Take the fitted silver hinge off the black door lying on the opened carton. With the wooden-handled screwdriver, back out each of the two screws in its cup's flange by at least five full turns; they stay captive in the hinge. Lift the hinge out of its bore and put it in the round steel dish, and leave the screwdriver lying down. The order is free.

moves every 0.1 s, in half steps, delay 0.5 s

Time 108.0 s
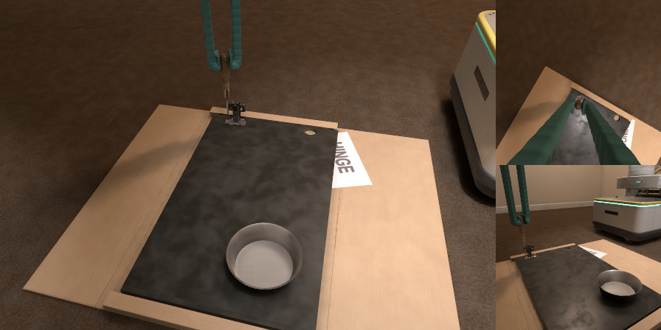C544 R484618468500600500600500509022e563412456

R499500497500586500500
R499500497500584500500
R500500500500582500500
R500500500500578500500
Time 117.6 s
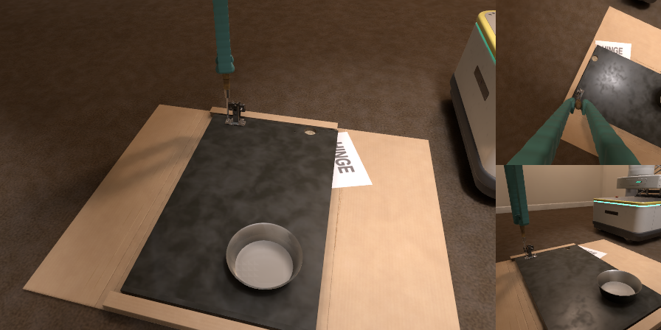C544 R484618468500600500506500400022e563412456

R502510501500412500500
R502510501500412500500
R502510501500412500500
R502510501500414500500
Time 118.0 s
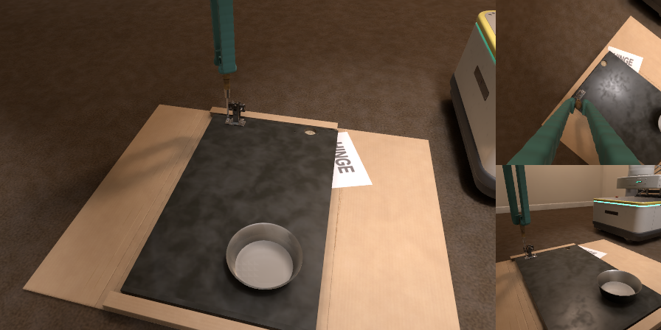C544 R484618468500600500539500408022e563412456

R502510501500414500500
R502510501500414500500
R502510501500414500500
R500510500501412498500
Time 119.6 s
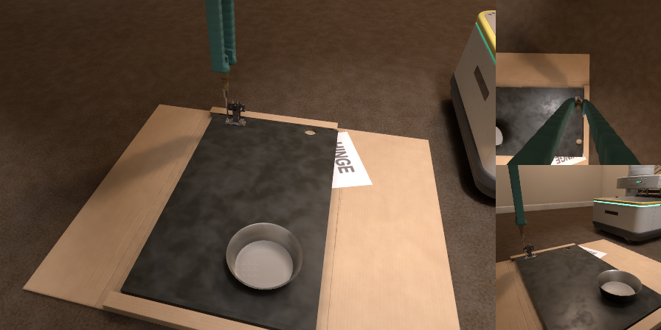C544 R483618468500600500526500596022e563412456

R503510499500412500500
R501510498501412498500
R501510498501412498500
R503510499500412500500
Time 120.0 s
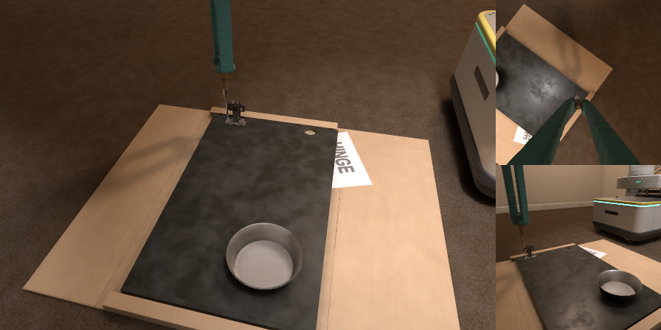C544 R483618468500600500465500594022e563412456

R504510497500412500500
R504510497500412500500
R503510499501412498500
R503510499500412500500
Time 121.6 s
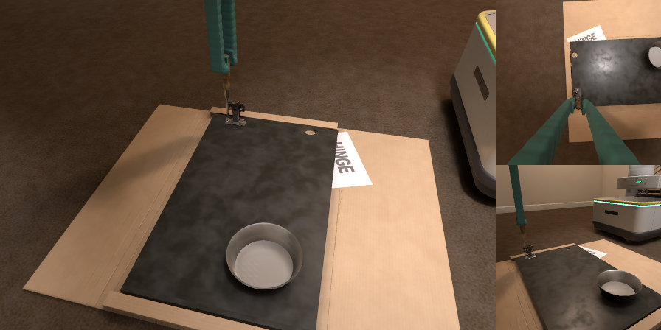C544 R484618468500600500463500407022e563411455

R498496499500564500500
R498498499500582500500
R500500500500584500500
R499500502500584500500
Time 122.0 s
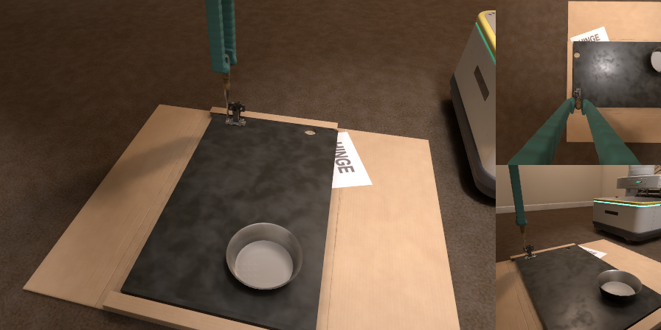C544 R484618468500600500466500406022e563411455

R499500502500584500500
R497500501500586500500
R498500499500586500500
R500500500500584500500
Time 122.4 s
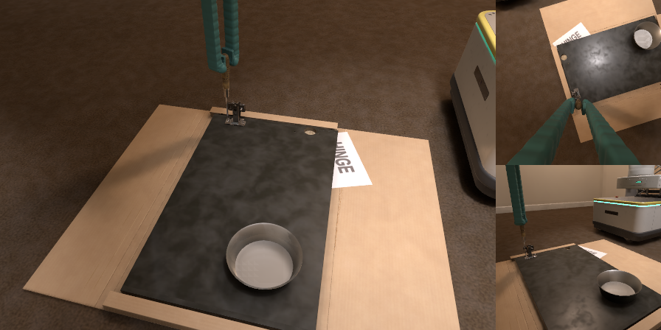C544 R483617468500600500432500426022e563411455

R499498502500584500500
R499498502500584500500
R499500502500584500500
R502500501500584500500
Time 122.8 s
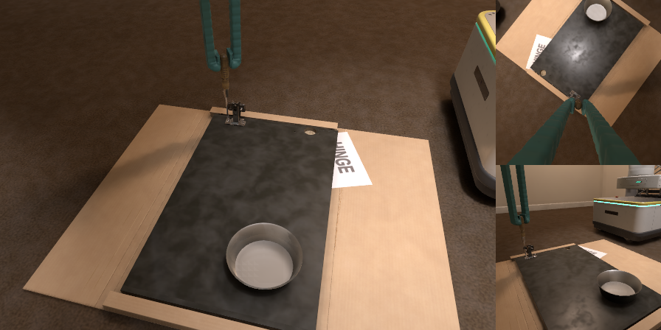C544 R483617468500600500402500480022e563412455

R502500501500586500500
R499498502500586500500
R499500502498584499500
R502500501500584500500
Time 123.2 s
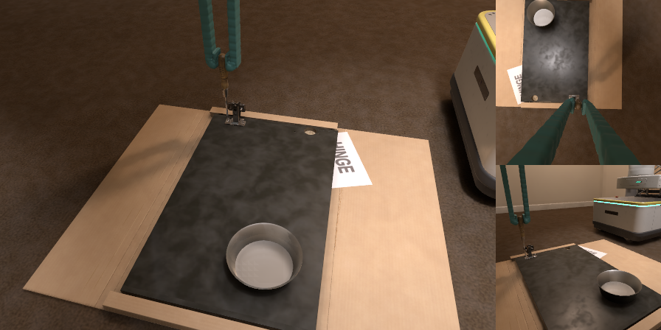C544 R483617468500600500408500540022e563412455

R502500501500584500500
R502500501500582500500
R502504501500558500500
R503510499500522500500
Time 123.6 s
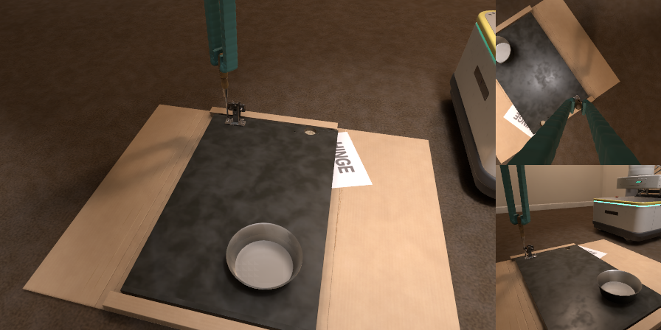C544 R483617468500600500449500586022e563412455

R503510499500476500500
R501510498500440500500
R501510498500420500500
R501510498500414500500
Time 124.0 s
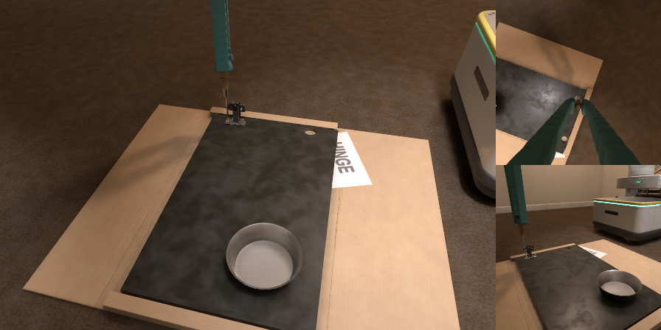C544 R483617468500600500508500600022e563412456

R501510498500412500500
R501510498501412498500
R501510498501412498500
R501510498500412500500
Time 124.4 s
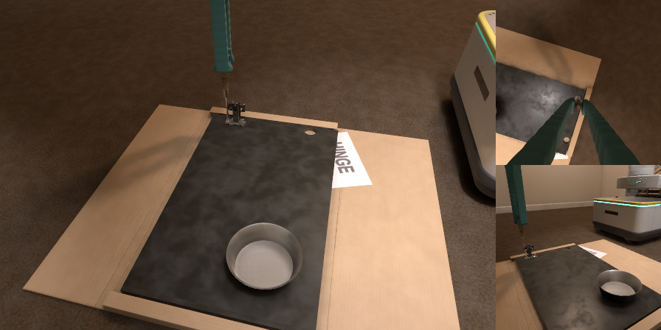C544 R483618468500600500499500600022e563412456

R503510499500412500500
R503510499500412500500
R503510499500412500500
R501510498501412498500
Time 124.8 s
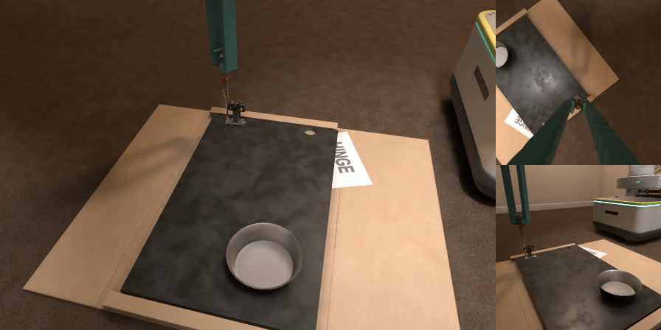C544 R483618468500600500441500581022e563412456

R502510496501412498500
R504510497500412500500
R504510500500412500500
R503510499498412499500
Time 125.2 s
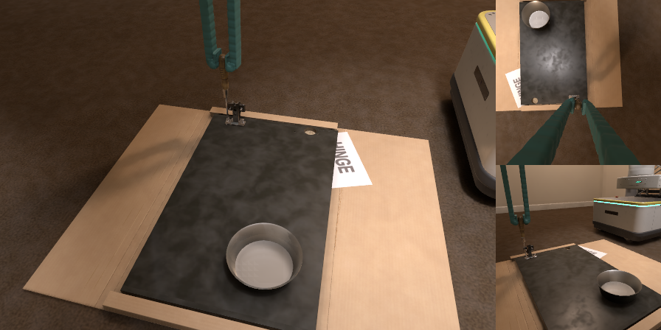C544 R483618468500600500405499531022e563412455

R503510499501412498500
R503510499500414500500
R504510500500414500500
R502510501500434500500
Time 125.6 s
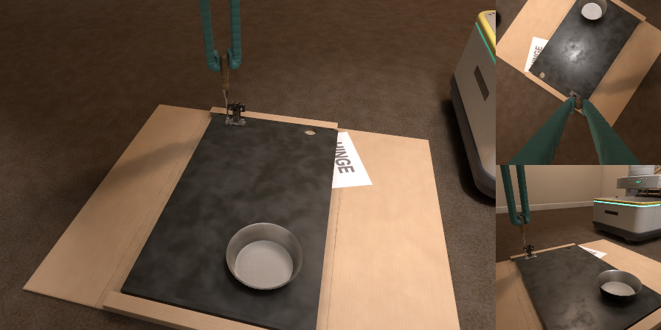C544 R483618467500600500405500470022e563412455

R502510501500466500500
hold
R503510499
hold
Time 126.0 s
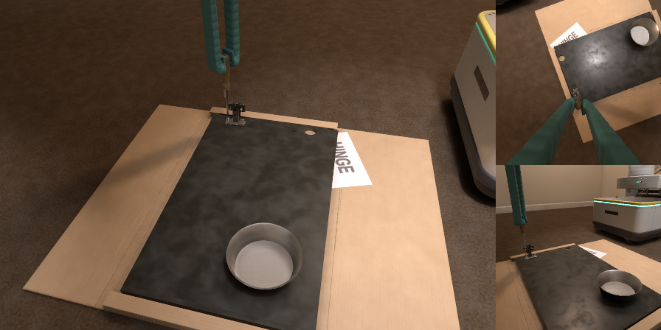C544 R484618467500600500440500420022e563412455

R501504498
R500492500
R504484477500514500500
R510476441500540500500
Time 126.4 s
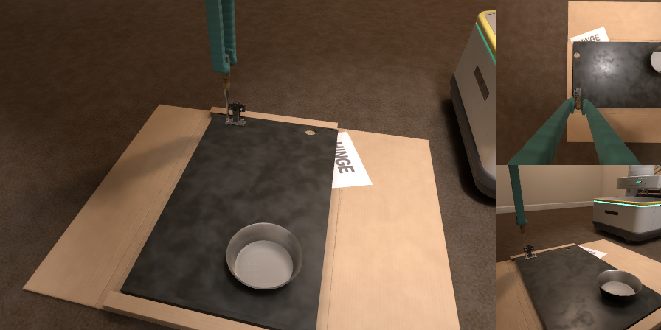C544 R484618468500600500466500406022e563411456

R515482431500560500500
R515490451502568501500
R517500468500572500500
R516502475500572500500
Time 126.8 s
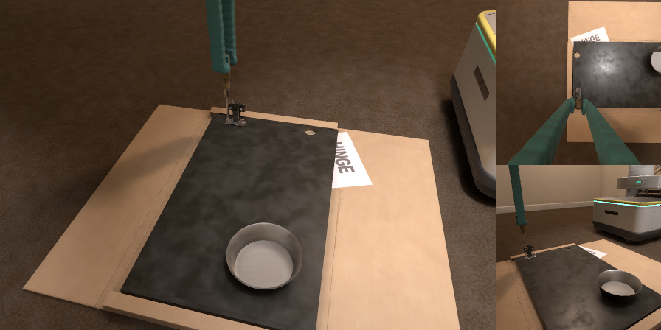C544 R484617468500600500466500406022e564411455

R514502478504566502500
R513502480506564501500
R512502482508562502500
R511502483509560500500
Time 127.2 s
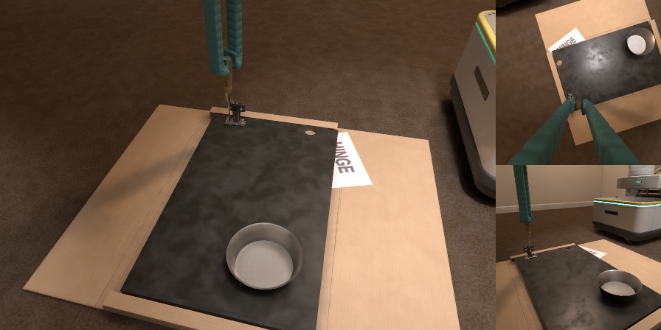C544 R486614456499600502433500425022e566406447

R514502483509560500500
R515504485510560499500
R514504483512560500500
R515506481514564496500
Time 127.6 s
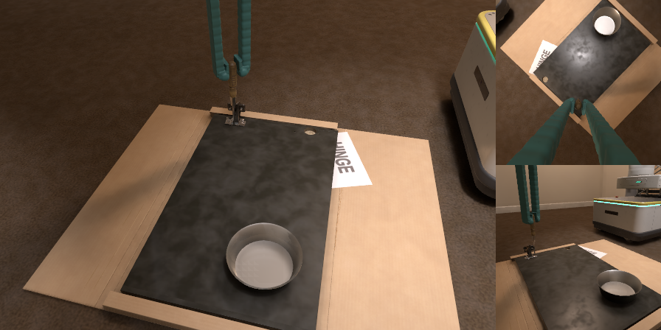C544 R490614451499600504406500466022e566405442

R517506482515568494500
R521510479514574492500
R522510478516582488500
R526514473516586484500
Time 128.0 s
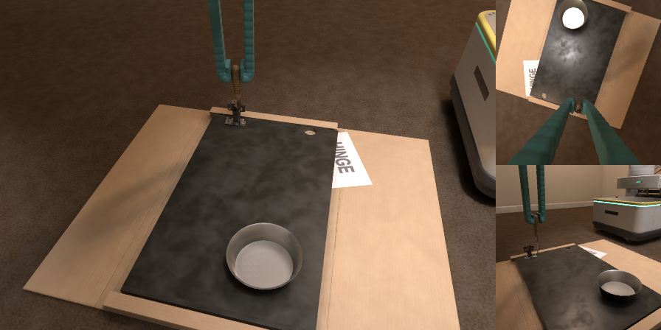C544 R492615448501599511401500510022e566405435

R530518471515584476500
R531526469515570474500
R533542470512544470500
R530552471510522469500
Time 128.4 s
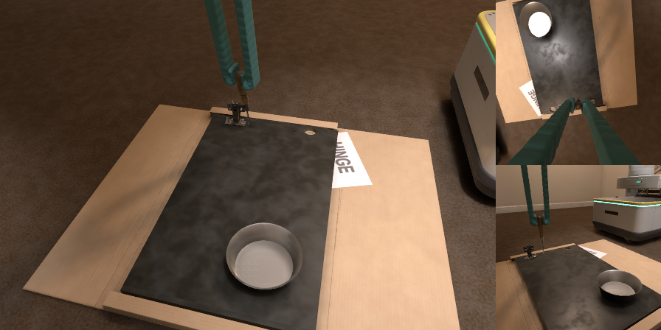C544 R496616444512598518417500556022e562411428

R505558475505508487500
R468558480498502512500
R446560482490500531500
R447566484488500539500
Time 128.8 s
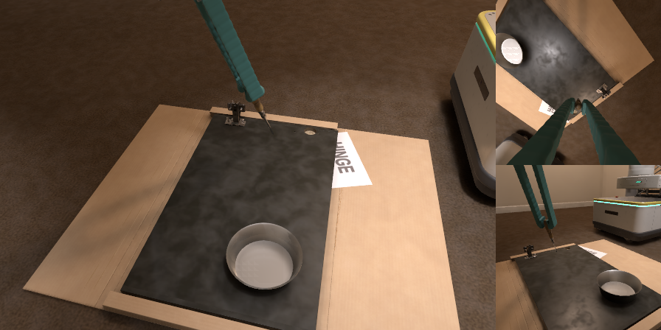C544 R502620438537592515462500593022e551430426

R454570488488500539500
R457572490488500539500
R468580492488500539500
R474580493488498539500
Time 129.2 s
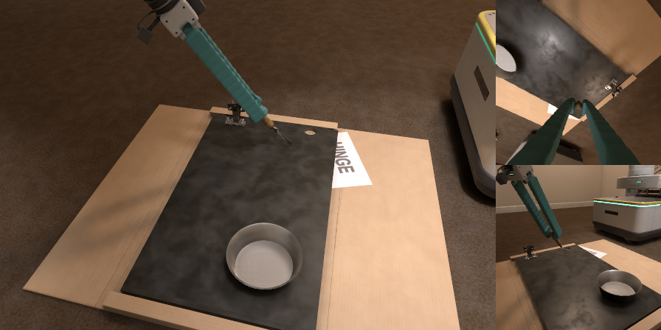C544 R502631432548587514472499596022e543449423

R481568497491498534500
R491552500492500527518
R496530500495500518500
hold
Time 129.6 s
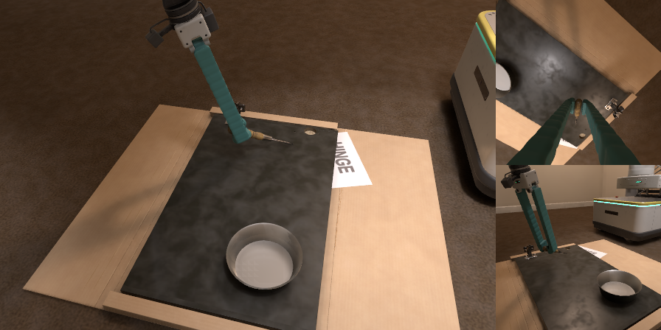C544 R492646429526596507472500596022e545444425

hold
R502500501499500502500
hold
hold
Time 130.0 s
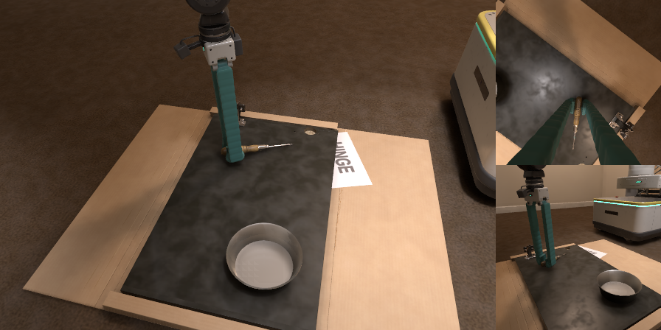C544 R488661428504600501472500596022e546442429

hold
hold
hold
R499474502500500500539
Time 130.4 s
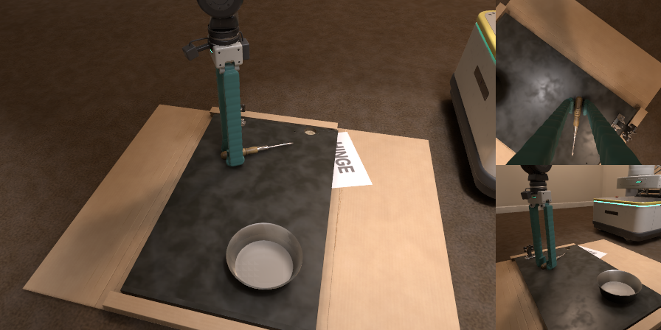C544 R488662428500600500472500596035e546442429

R500446509
R498416524500496500500
R503408540500490500500
R502412563500470500500
R502428579501448498500
R503454586500434496500
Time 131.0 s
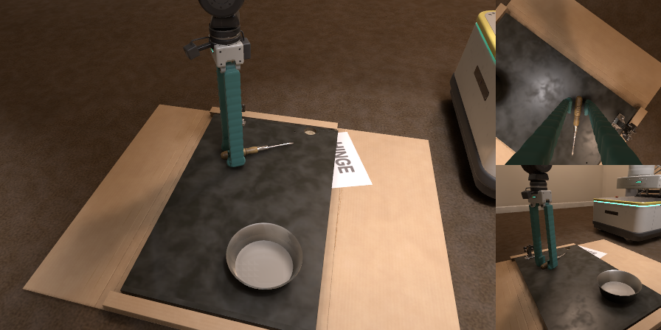C544 R489661428500600500472500596041e547440430

R502472583501430498500
R503490582501426498500
R503502582502426501500
R504518580503426499500
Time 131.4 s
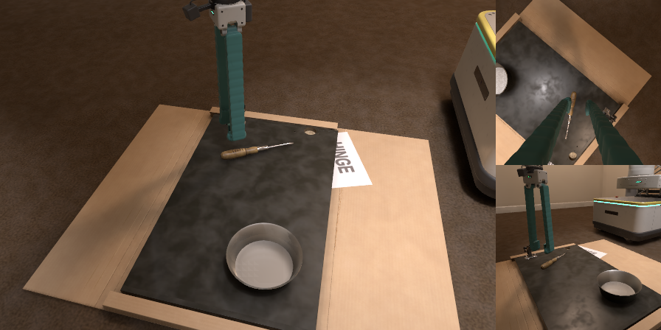C544 R488643437499600500462499593053e554425436

R503528565503442499500
R500538546502464501500
R501534523502484501500
hold
